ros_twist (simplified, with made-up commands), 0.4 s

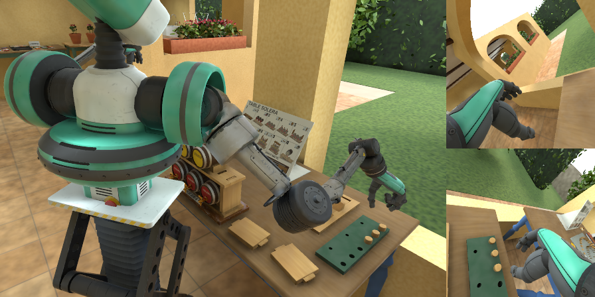R 298 -700 166, -1 1 -100, 18 -98 -1, 38, tips 15 20 125, 24 73 126, 6 74 125, -10 40 66, -21 39 59. L 600 327 460, 42 14 -90, -90 -5 -43, 81, tips 15 1 125, 21 -95 126, 4 -95 126, -13 -95 122, -27 -95 107. Base. Camera -546 -429 712, 86 25 -44, 29 -96 2

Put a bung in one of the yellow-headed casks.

right_twist: {linear: {x: 0.116, y: -0.081, z: -0.141}, angular: {x: -0.02, y: 0.00, z: -0.02}}
right_gripper: {position: 0.038}
right_thumb: {thumb_x: 0.000, thumb_y: 0.000, thumb_z: 0.000}
right_index: {index_x: 0.000, index_y: 0.000, index_z: 0.000}
right_middle: {middle_x: 0.000, middle_y: 0.000, middle_z: 0.000}
right_ring: {ring_x: 0.000, ring_y: 0.000, ring_z: 0.000}
right_little: {little_x: 0.000, little_y: 0.000, little_z: 0.000}
left_twist: {linear: {x: 0.000, y: 0.000, z: 0.000}, angular: {x: 0.00, y: 0.00, z: 0.00}}
left_gripper: {position: 0.081}
left_thumb: {thumb_x: 0.000, thumb_y: 0.000, thumb_z: 0.000}
left_index: {index_x: 0.000, index_y: 0.000, index_z: 0.000}
left_middle: {middle_x: 0.000, middle_y: 0.000, middle_z: 0.000}
left_ring: {ring_x: 0.000, ring_y: 0.000, ring_z: 0.000}
left_little: {little_x: 0.000, little_y: 0.000, little_z: 0.000}
cmd_vel: {linear: {x: 0.000, y: 0.000}, angular: {z: 0.000}}
